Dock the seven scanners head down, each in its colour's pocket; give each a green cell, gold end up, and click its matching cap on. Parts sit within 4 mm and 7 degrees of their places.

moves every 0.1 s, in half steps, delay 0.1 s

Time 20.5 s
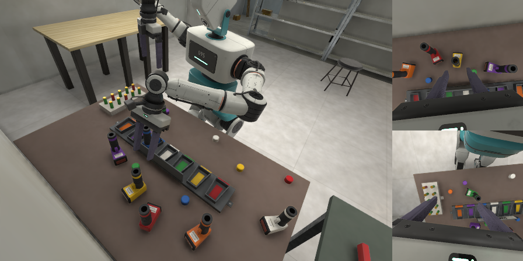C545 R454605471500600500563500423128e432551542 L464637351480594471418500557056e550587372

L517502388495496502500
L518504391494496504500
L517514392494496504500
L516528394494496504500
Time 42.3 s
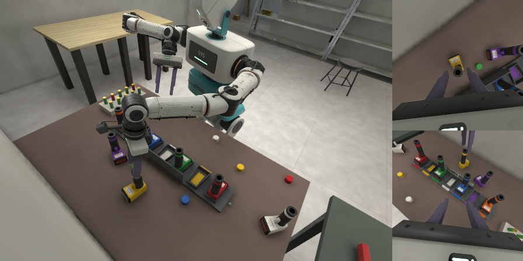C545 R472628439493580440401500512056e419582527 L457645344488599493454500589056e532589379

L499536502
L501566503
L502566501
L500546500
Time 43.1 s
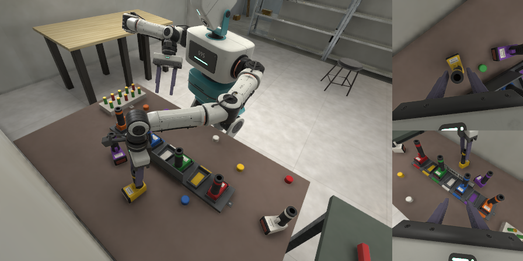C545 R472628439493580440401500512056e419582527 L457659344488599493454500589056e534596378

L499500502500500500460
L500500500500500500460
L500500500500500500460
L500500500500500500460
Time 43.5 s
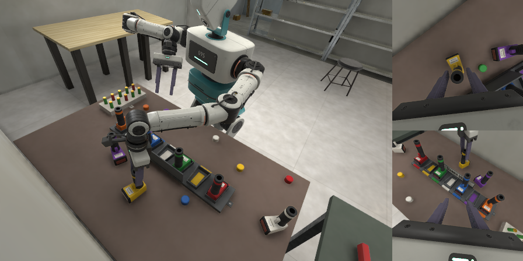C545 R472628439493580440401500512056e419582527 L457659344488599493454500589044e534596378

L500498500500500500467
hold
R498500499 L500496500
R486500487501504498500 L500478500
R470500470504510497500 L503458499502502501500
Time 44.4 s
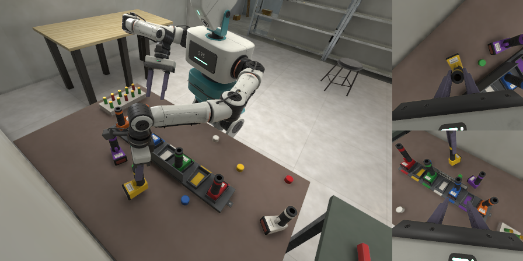C545 R460629426486583446403501526056e421581520 L461649341487599496471500596032e537592377

R439510439505520498500 L528468483500538500500
R440514440505520498500 L528468483500538500500
R442520441504520500500 L529468481500538500500
R444526442504520500500 L529468481500538500500
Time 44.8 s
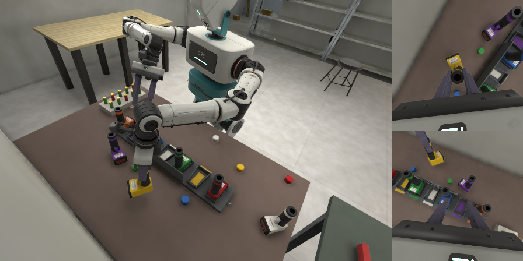C545 R448631414481586452408501538056e423582513 L467643338486599500496500600032e539590376

R444528442505520498500 L528470483500538500500
R444528442505520498500 L527468482498538499500
R444530442505520498500 L528468483498538499500
R444530442504520497500 L530470484500538500500
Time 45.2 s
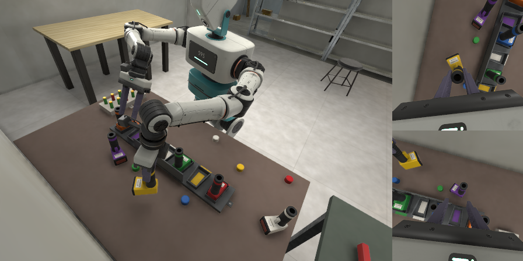C545 R436638401476588460415500552056e428585501 L473636334487599504525500597032e540586376

R447530441504520497500 L530472484500538500500
R448528443504518497500 L534476485500538500500
R457524455504514497500 L537482487500538500500
R471514468501510498500 L539486488500536500500
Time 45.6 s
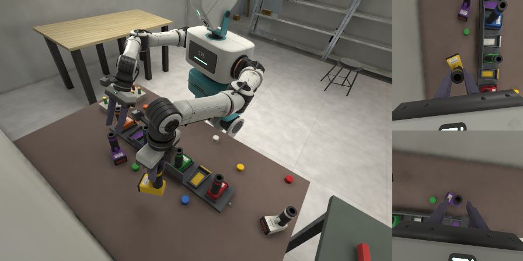C545 R423645388474591468423500564056e440589485 L481630330488599508555500584032e540582377

R486506482 L542488491500536500500
L544492492500538500500
L545496495500538500500
L545498500500538500500
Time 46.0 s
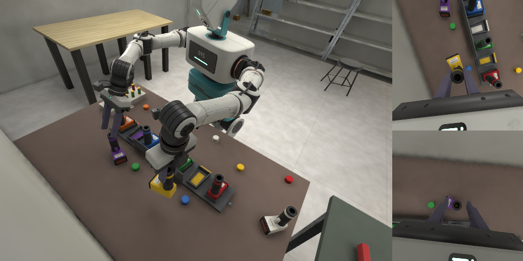C545 R421645386473591468425501566056e443590482 L489629328490599511574500567032e544582375

L542498505500538500500
L539500512500538500500
L535500519500538500500
L533498523500538500500
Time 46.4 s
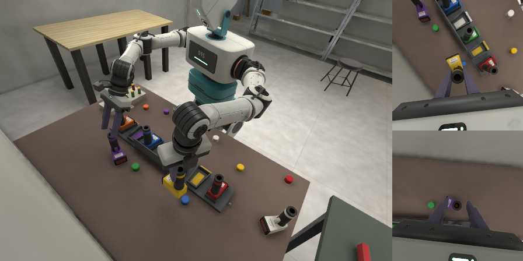C545 R421645386473591468425501566056e443590482 L499629331494599512592500540032e556584371

L530498530502536501500
L527500535503536499500
L524500538501538498500e541496498
L522498542500538500500e543492499
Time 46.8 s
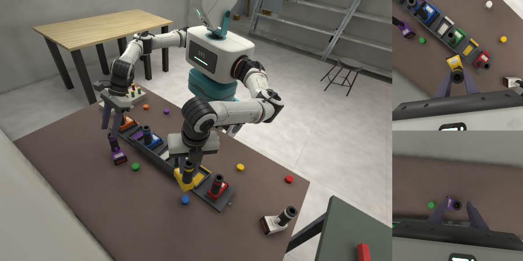C545 R421645386473591468425501566056e443590482 L505629337498599514599500516032e563585370

L522496542502538501500e539490501
L522500542503538499500e534490503
L520500541503536499500
R500500500 L521502539500536500500
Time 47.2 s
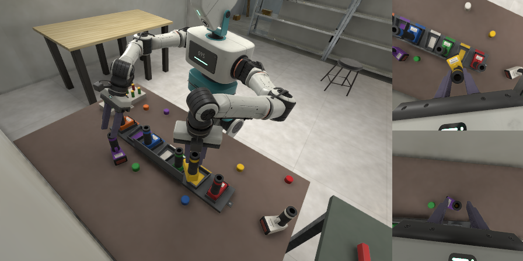C545 R421645386473591468425501566056e443590482 L509629346502599514599500487032e571583370

L520508532500538500500
L516514528502538501500
L512522521503538499500
L510526516500538500500
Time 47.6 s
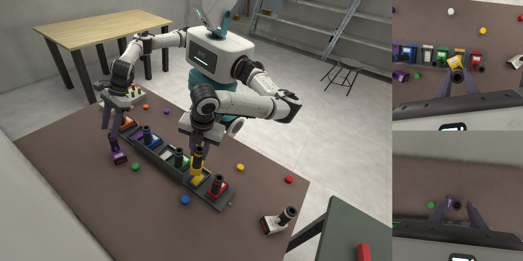C545 R421645386473591468425501566056e443590482 L514632353506599513590500456032e577585370

L506532510500536500500
L505538504500536500500
L501544503500538500500
L502544501500536500500
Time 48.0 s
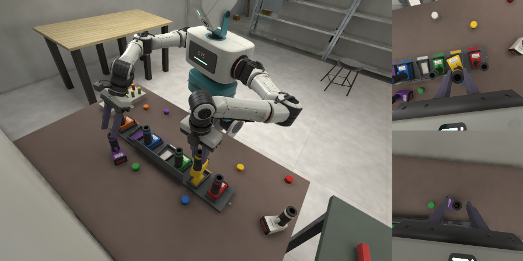C545 R421645386473591468425501566056e443590482 L515639355509599510576500435032e579587370

L503534499500528500500
L501522498500520500500
L500510500
hold
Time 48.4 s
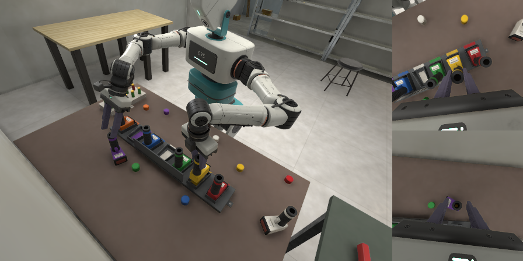C545 R421645386473591468425501566056e443590482 L515646355511599508562500421032e579590370

hold
hold
R500536500500502500500 L500508500500502500500
R501568503501502503500 L499516502
R499568502 L500524500
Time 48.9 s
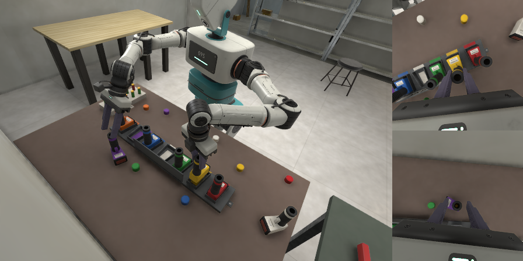C545 R421648386473591468425501566056e442591482 L515647355511599508561500421032e579590370

R500544500500500500500 L500524500
R500522500 L500530500
L500532500
L500522500
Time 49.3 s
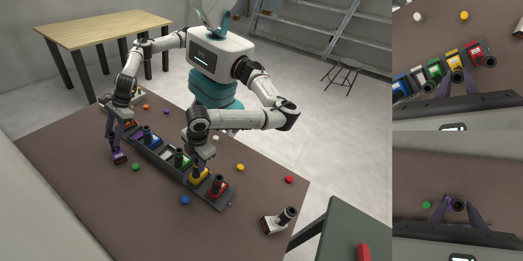C545 R421659386472591469425500566056e442596482 L515654355511599508561500421032e580593369

hold
R500500500
hold
R500500500500500500460 L500502500500500500524
R502500501500500500460
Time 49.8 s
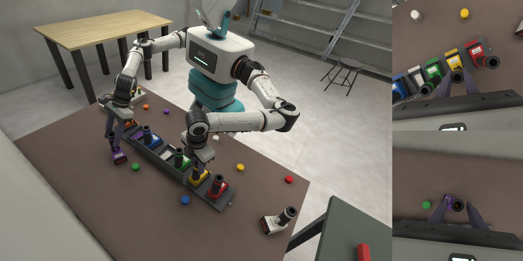C545 R421659386472591469425500566056e442596482 L515655355511599508561500421032e580593369

R500500500500500500460
R500500500500500500460
R500500500500500500490
R500500500500500500490
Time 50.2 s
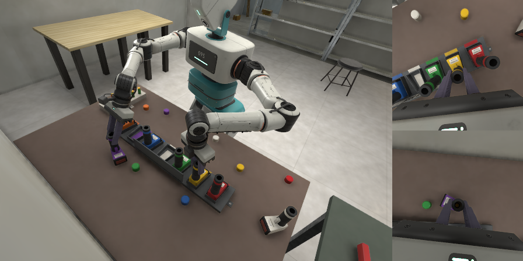C545 R421659386472591469425500566032e442596483 L515655355511599508561500421032e580593369

R500500500500500500490
hold
hold
hold
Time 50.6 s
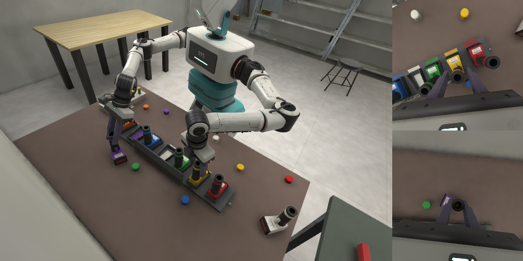C545 R421659386472591469425500566032e442596483 L515656355511599508561500421056e580594369

R500496500 L500492500
R500480500 L500452500
R501460498500498500500 L503416499e495466502
R504456502498488499500 L513430495499492502500
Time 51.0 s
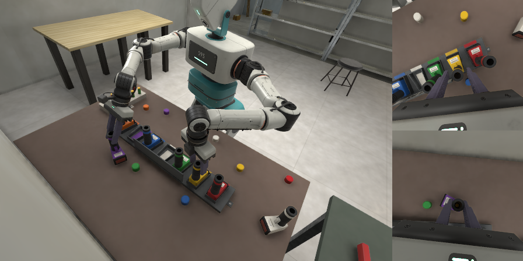C545 R421655386472591469425500566032e442594482 L515646355511599508561500421056e579590370

R506462505498478499500 L525466490499482502500
R509464509500468500500 L536482480500472500500
R511460510500464500500 L545480475499466502500
R512460512500462500500 L552480474499462502500
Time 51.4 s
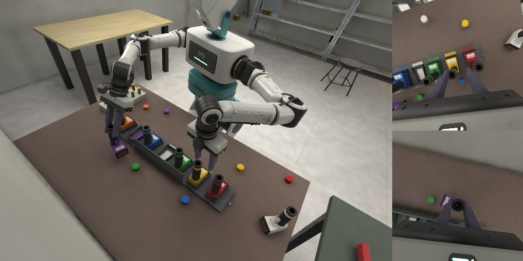C545 R423647388480591463412500548032e437591488 L522640351507599509575501434056e586589371

R512460512500462500500 L555486473497462501500
R513460511500462500500 L554490471497462501500
R513460511500462500500 L554494471497464501500
R514462513500462500500 L554498471497464501500
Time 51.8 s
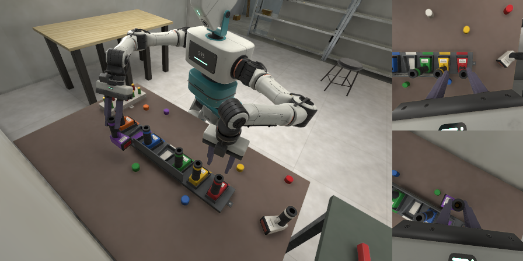C545 R426639390490591459403500524032e434589492 L533637345504599510589501455056e593590373

R513464515500464500500 L556500472498462499500
R515470519500464500500 L556500472498462499500
R516474521500462500500 L557500470497464501500
R519478525501462498500 L557500470497464501500
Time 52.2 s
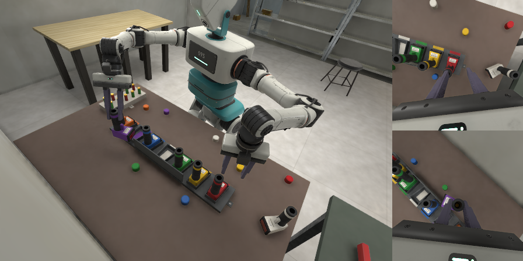C545 R429632394501591458400500496032e432587495 L545637339501600509598501482056e601591375

R519484529501462498500 L557502470496462498500
R520490532498462499500 L555502469496462498500
R522496533500462500500 L554502471498464499500
R522500533500462500500 L556502472498464499500
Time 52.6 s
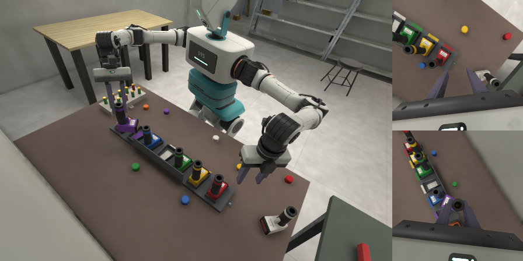C545 R433629400514591460406500467032e429588499 L557638332499600507599501511056e608593378

R522506533500462500500 L556506472496462498500
R519512529501464498500 L556510472496462498500
R517518524501464498500 L556510472496464498500
R513524520500462500500 L555514469496464498500
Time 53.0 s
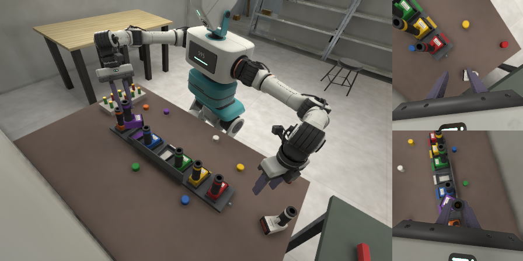C545 R438631408526591467421500439032e427591502 L571639325498600504591500542056e613595382

R510528516500462500500 L555516469496464498500
R506532510500462500500 L556516472497462496500
R505538507500462500500 L556516472497462496500
R505540507500462500500 L554516471496464498500
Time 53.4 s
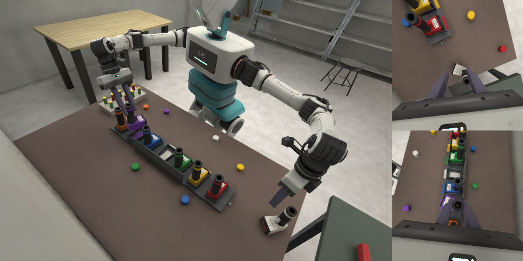C545 R440637410534590474439500421032e428594500 L582642320499600502578500563056e615595383

R503538504500464500500 L553516473498466499500
R501532503502472501500 L544512479499472497500
R501522503501480503500 L528508484499480497500
R501510503499490502500 L512504493498490499500
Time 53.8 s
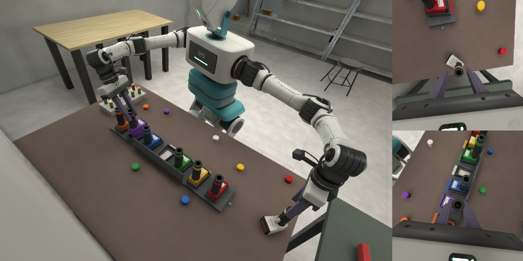C545 R440645411539591484460501408032e431597494 L593645314499600501561500579056e616596383

hold
L502500501
hold
R498500499 L500506500
R498508499 L499534502
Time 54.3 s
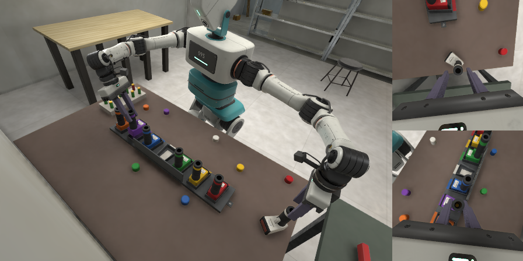C545 R440646411539591484462500407032e432597494 L594646314500600500558500581056e616596383

R499516497 L501564503498500499500
R499522497 L504564502
R500526500 L502546501
R499532502 L500522500500500500500
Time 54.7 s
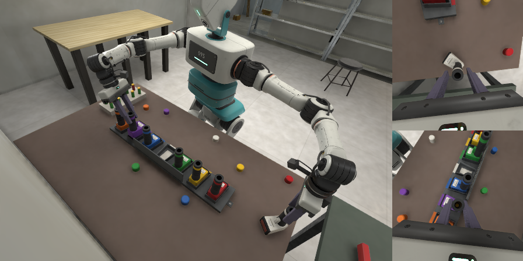C545 R440649411539591484462500407032e432599493 L594656314500600500558500581056e618597385

R499532502 L500506500
R500520500
R500506500
hold
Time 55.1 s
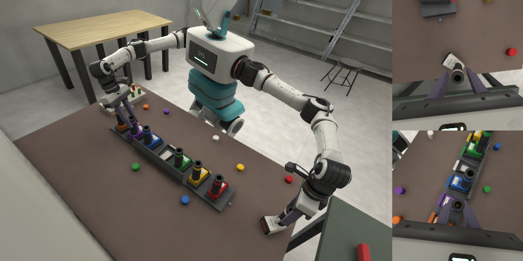C545 R440655411539591484462500407032e432602494 L594659314500600500558500581056e618597385

hold
R500504500500500500519 L500500500500500500460
L500500500500500500460
L500500500500500500460
hold
L498500499500500500460
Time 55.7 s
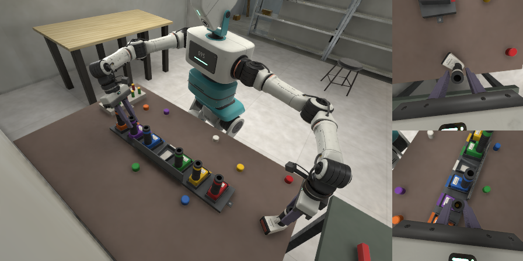C545 R440655411539591484462500407051e432602494 L594659314500600500558500581033e619597385

L500500500500500500467
hold
hold
R500474500 L500488500
R500428500 L500468500
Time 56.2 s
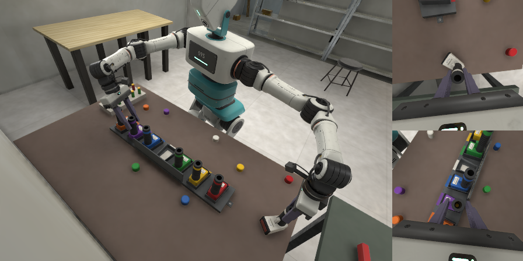C545 R440655411539591484462500407051e432602494 L594659314500600500558500581034e619597385

R496418507500498500500 L482454514500508500500
R489450523500494500500 L453456542500524500500
R475478541501490498500 L433460561500534500500
R466482557501488498500 L427462567502538501500
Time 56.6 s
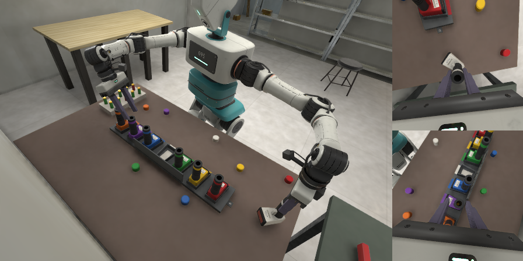C545 R437641416540591486466500406051e430595496 L585649322501600499570500571034e621597387

R462480564500486500500 L427464567502538501500
R461482566500484500500 L427464567502538501500
R461490566500484500500 L427464569502538501500
R460500568502484501500 L427464569502538501500
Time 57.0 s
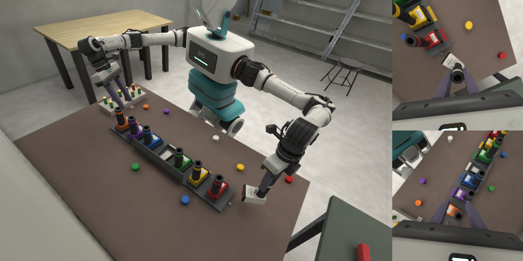C545 R429638430541591490477500403051e425595506 L570642336501600499588500548034e621596387

R462512568503484499500 L427464567502538501500
R464522565501484498500 L426462566502538501500
R463530562500484500500 L426462566502538501500
R463534562500484500500e486502542 L427464567502538501500e480498486
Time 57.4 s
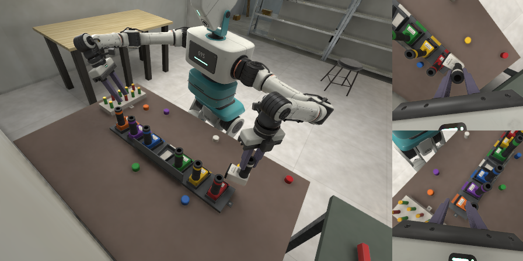C545 R421641442543590495487500401051e422596512 L556635349500600499597500525034e617595384

R466536561502484501500e487500540 L427464567502538501500e457486475
R464534560500486500500 L428464565503538499500e448482470
R464536560500486500500 L426464564503538499500e441474471
R464538560500484500500 L427464567500538500500e437470474
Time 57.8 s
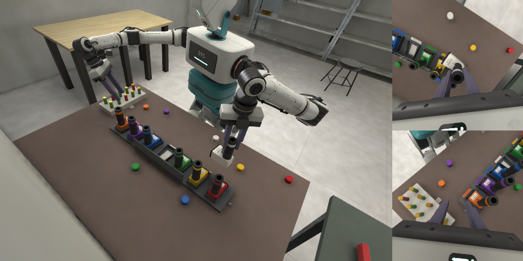C545 R413649456543590499498500400051e419598522 L540627364500600500600499496034e607592378

R464536560502484501500 L427462567500538500500e436472476
R464534560502486501500 L428464565502538501500e432466480
R470532552500488500500 L428464565502538501500e433456487
R476524540500490500500 L427464567501538503500e435440497
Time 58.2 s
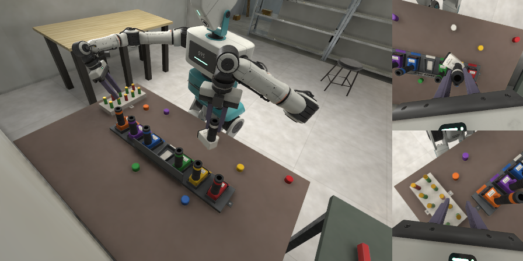C545 R406657469543590504510500400051e418601528 L524619378501600500594499467034e593585373

R486514524 L427466563502538501500e437432505
R496506509502498501500 L429468554502536501500e436430513
L428474534499536502500e438448512
L427484504499538502500e441462511
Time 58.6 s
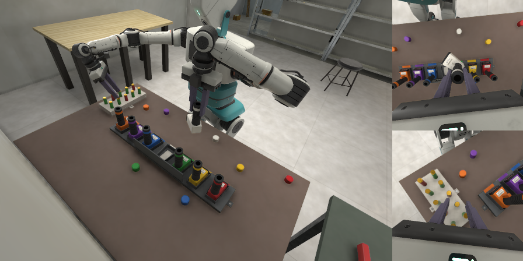C545 R403659473542590506514501401051e417602531 L506611391500600499579499439034e574569374

L429496477502538501500e446478510
L435508455502538501500e454496504
L441530451499538502500e459512498
L449552464499536502500
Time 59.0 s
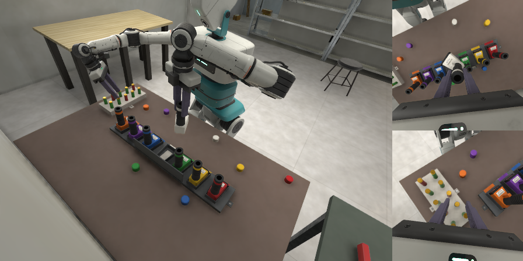C545 R403659473542590507514501401051e417602531 L493612385501600501561500421034e565566376

R500500500 L455572483499536502500
L460586496499538502500
L461594503499538502500
L462596506500538500500
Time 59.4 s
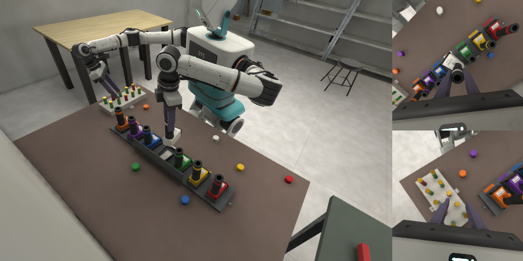C545 R403659473542590506514501401051e417602531 L483629382500600500536500407034e558572374

L466584506500534500500
L475564506500526500500
L485540504500516500500
hold
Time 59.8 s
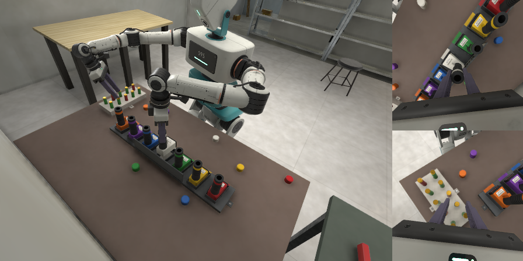C545 R403659473542590506514501401051e417602531 L476645383500600500514500401034e551581373

hold
hold
L500498500
R500502500500500500485 L500500500
R500518500498498499500 L500508500499500502500
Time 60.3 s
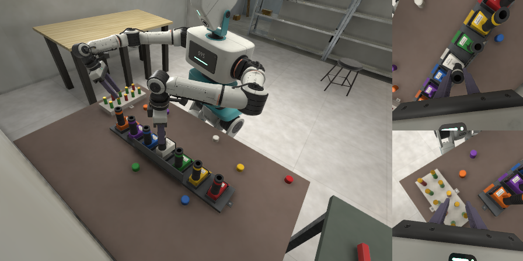C545 R403659473542590506514501401051e417602531 L476646383500600500513500401034e550582373

R499534502 L501514498
R499534502 L501520498
R500524500499500502500 L500524500
L500532500
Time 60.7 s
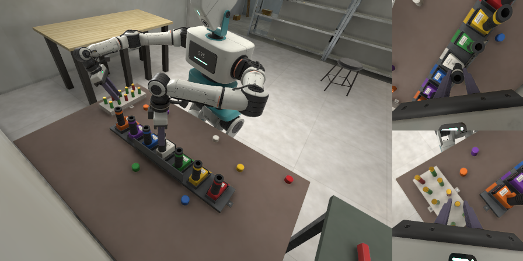C545 R403665473543590506514500401036e418605531 L476650383499600500513500401034e551584373

L500534500
R498500499 L500520500
L500506500
hold
